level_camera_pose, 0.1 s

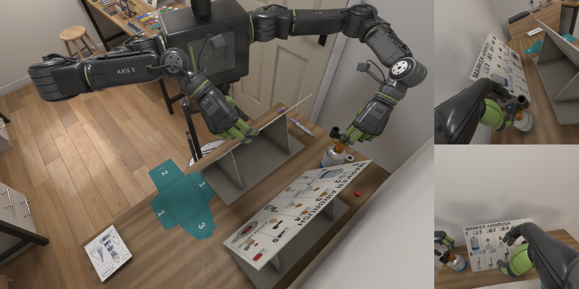R 36 443 383, 62 77 14, 23 0 -97, 40, tips 15 19 124, 24 74 125, 6 74 125, -10 40 66, -21 39 60. L 362 614 468, -19 98 12, 57 1 82, 32, tips 15 -24 124, 24 -71 126, 6 -70 125, -10 -40 66, -21 -39 60. Base. Camera 825, -7 80 60, 100 9 0
R509611346562577514523500403040t500500500i500500500m500500500r500500500l500500500 L591654367481598512557501582032t500500500i500500500m500500500r500500500l500500500 B500500500

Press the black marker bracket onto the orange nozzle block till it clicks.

Rl500501499 L590653367490599506557501582031
